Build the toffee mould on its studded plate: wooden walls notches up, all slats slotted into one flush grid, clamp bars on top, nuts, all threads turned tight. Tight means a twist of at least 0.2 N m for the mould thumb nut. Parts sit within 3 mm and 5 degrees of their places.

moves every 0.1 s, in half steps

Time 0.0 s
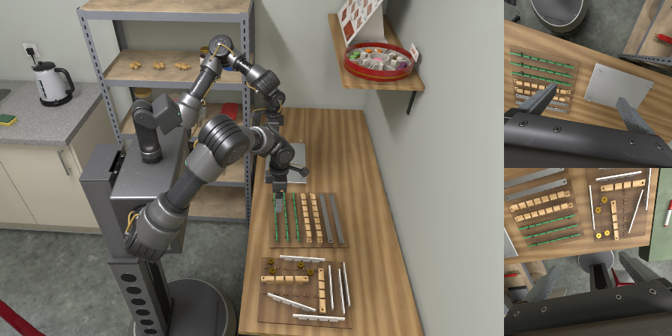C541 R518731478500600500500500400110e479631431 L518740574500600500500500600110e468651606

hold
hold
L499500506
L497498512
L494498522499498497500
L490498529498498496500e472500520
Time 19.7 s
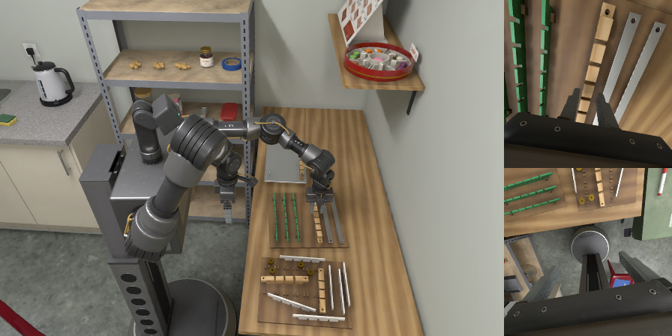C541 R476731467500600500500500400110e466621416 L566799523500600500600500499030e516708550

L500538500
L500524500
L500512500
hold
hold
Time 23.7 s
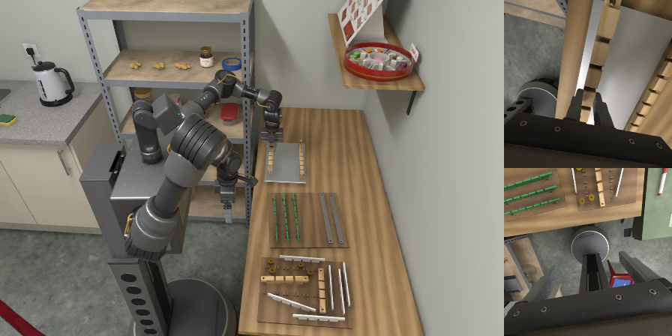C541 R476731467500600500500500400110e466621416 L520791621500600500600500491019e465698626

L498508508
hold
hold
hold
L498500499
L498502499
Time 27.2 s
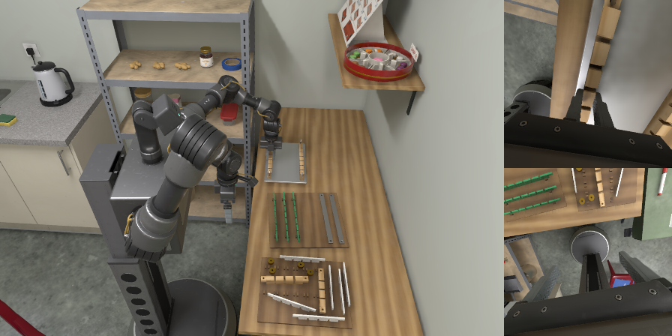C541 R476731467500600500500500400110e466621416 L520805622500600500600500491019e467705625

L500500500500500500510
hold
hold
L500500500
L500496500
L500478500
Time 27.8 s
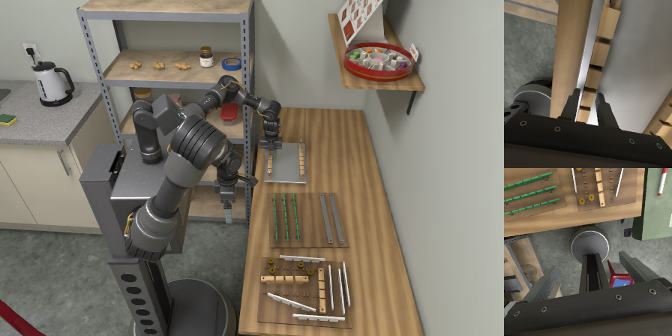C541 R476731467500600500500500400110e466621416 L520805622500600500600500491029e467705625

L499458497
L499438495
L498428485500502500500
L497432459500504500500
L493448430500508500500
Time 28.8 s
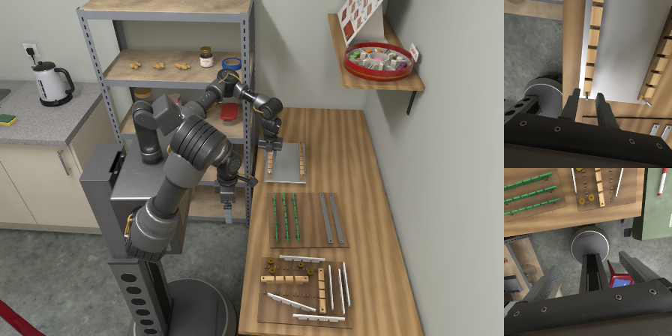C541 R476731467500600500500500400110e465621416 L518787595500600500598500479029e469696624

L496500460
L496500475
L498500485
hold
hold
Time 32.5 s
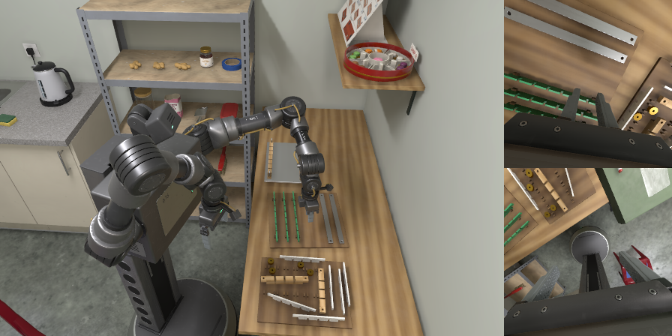C541 R466731440500600500461500408110e437621397 L555788502509600501505500400029e536693555

L507500399499572495500
L507502399497572493500
L505502398497570493500
L504502400495570492500
L504502400494572494500e502496434
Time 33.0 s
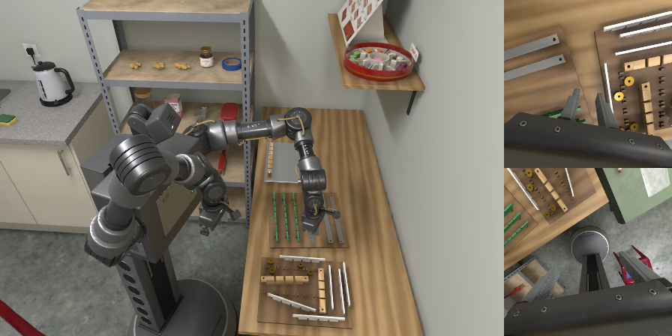C541 R466731440500600500461500408110e437621397 L557788476512599492445500417029e539693535

L504502400494570494500
L505500398494570494500
L504500400493570496500
L504502400492572498500
L501504401492570498500
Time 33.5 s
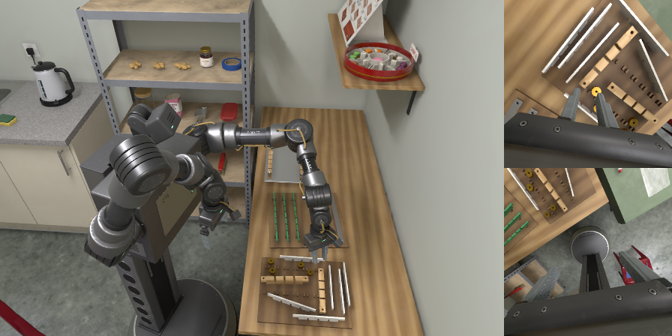C541 R466731440500600500461500408110e437621397 L558788453508598482409500460029e539693517

L500508414494562499500
L500510426494554499500
L501516444494540499500
L500520461497528498500
L501520479498516499500
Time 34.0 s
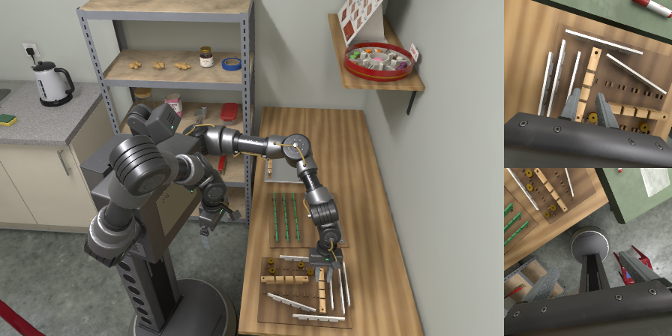C541 R466731439500600500461500408110e437621397 L558792433498597475400500508029e535697501

L501516491
L501508498500502500500
hold
hold
L500520500
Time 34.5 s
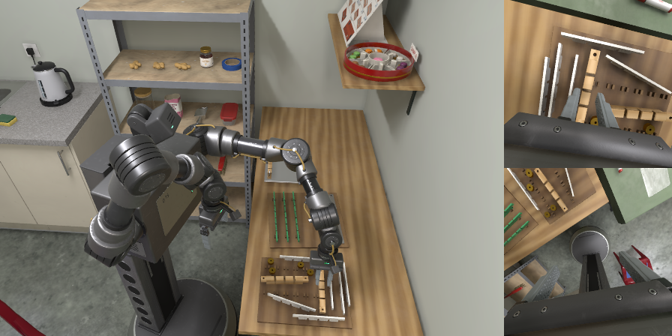C541 R466731440500600500461500408110e437621397 L558794431497597476401500511029e535699499

L500540500
L499552502
L502546501
L500534500
L500520500
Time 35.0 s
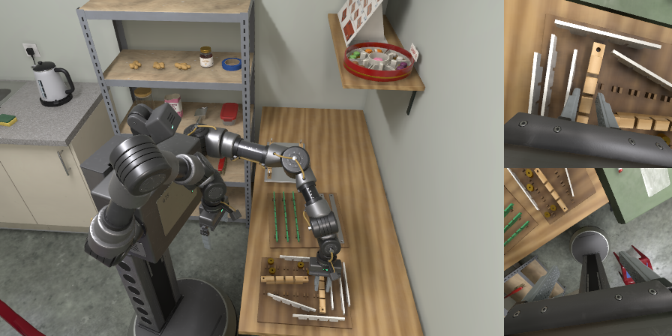C541 R466731440500600500461500408110e437621397 L559805431497597476401500511029e534706497

L500510500
hold
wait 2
L500498500500500500470
hold
hold
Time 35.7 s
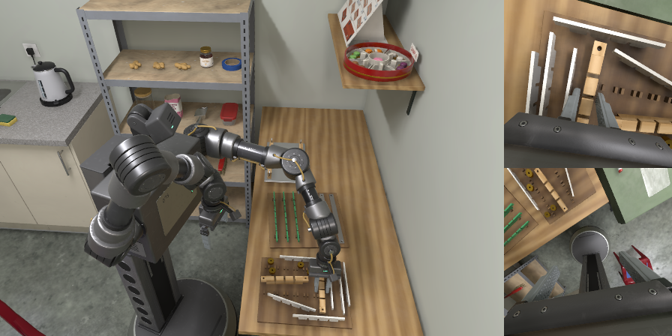C541 R466731440500600500461500408110e437621397 L559806431497597476401500511029e534707497

hold
hold
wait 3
L500482500
L500450500
L500424500
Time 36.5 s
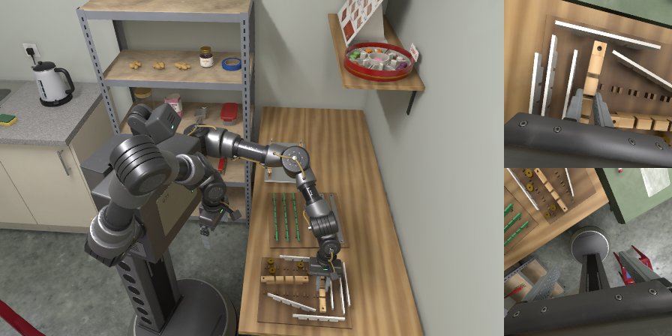C541 R466731440500600500461500408110e437621397 L559804431497597476401500511019e534704498

L499418502
L497430501
L498450499
L500474500
hold
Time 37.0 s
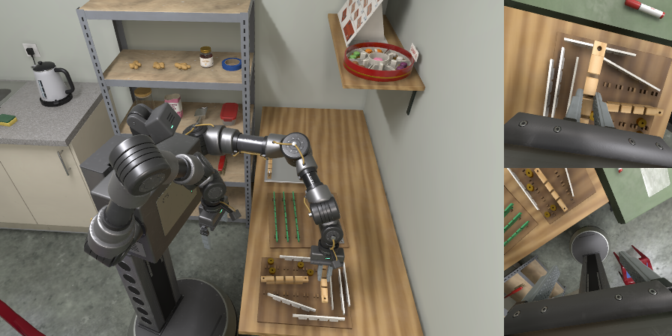C541 R466731440500600500461500408110e437621397 L558787431497597476401500511019e535694500

hold
hold
B500500501
B500500510
B500500527
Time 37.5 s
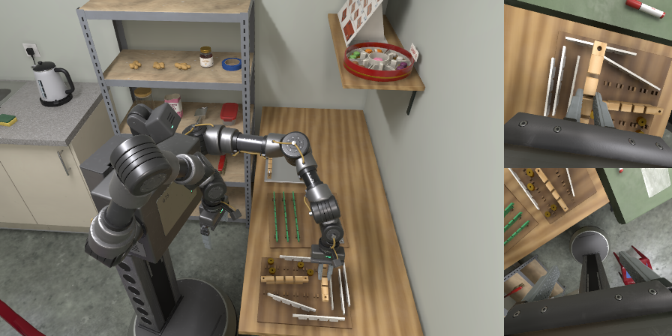C541 R467731440500600500463500407110e438621397 L559787434498597476400500510019e534694501

L500500504 B500500546
R501500505 L502500508 B500500559
B500500564
B500500562
B500500552
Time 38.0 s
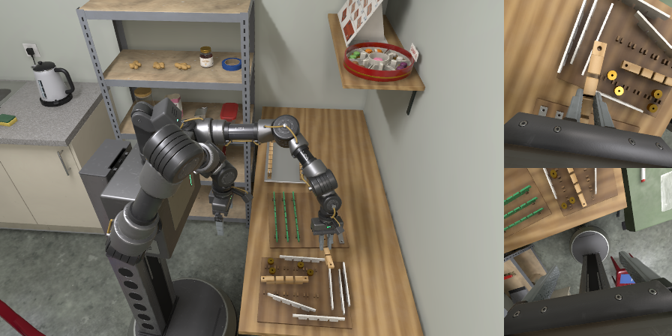C541 R473731455500600500482500402110e453621405 L565787468502597475401500489019e527694527

B500500537
L499498495 B500500517
hold
L499498495
hold
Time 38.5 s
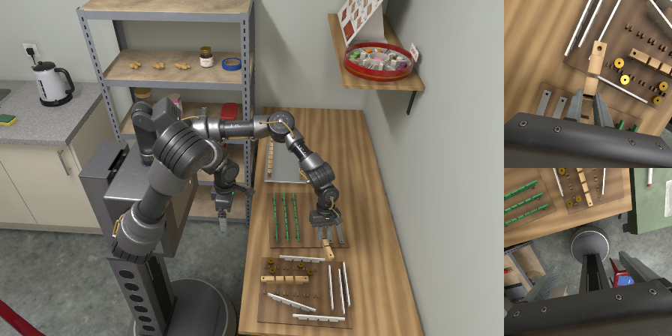C541 R474731458500600500487500401110e457621409 L565786474504597476401500484019e524694535

hold
L501500503
hold
hold
hold
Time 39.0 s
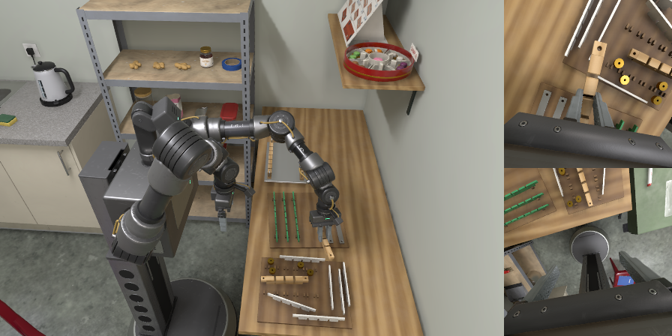C541 R474731458500600500487500401110e457621409 L565787474504597476401500484019e524694534

L496500526500496500500
L494500557500492500500
L491500590500486500500
L488500609500482500500
L486500625500476500500
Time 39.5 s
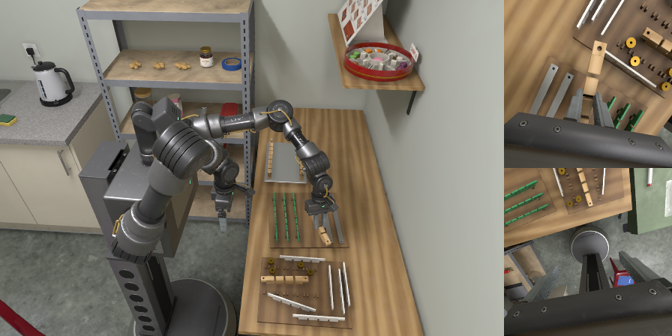C541 R474731458500600500487500401110e457621409 L563787490506597476403500476019e523692550

L485500631500472500500
L485500635500468500500
L486502636499466502500
L487502639501464503500e455496606
L486502636502462501500e451496599
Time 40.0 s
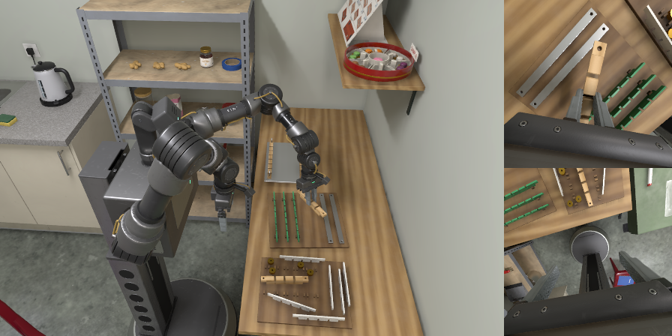C541 R474731458500600500487500401110e457621409 L559787528513597479415500447019e514692581

L486500636501460498500e444500597
L485502635500460500500e440504592
L486500636500458500500
L488502637502458501500e436522580
L485502638502458501500
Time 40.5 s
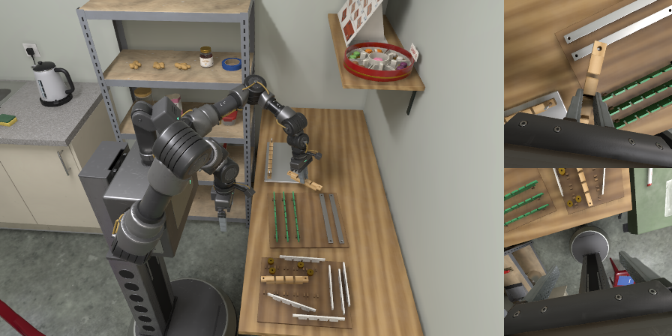C541 R474731458500600500487500401110e457621409 L555788563519597485440500420019e498694604

L485502638500460500500
L485500638500462500500
L485500635500464500500
L486500636502464501500
L486502636503466499500
